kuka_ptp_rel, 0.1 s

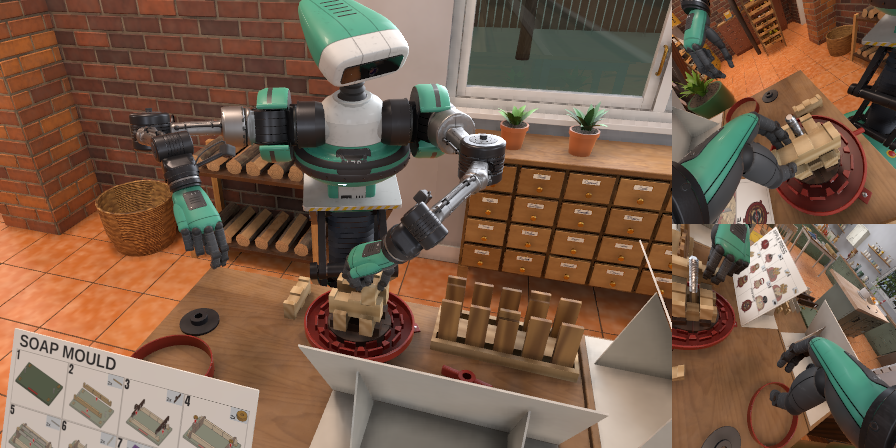R joints 114 79 -92 109 97 -65 1, 507 -298 1051, 1 0 -100, 87 50 1, 36, tips 15 21 124, 24 72 126, 6 72 125, -10 40 66, -21 39 60. L joints 101 13 -92 51 132 -91 -67, 529 9 986, -22 8 -97, 33 94 1, 23, tips 16 -27 124, 24 -65 125, 6 -64 125, -10 -43 56, -22 -42 51. Torso joints 233. Base. Camera 1321 -72 1598, -86 2 -51, 3 100 -2

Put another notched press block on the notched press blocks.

L: PTP_REL {A1 -0.40, A2 0.36, A3 0.12, A4 0.74, A5 -0.23, A6 0.52, A7 -0.40}
L: GRIP(7.9)
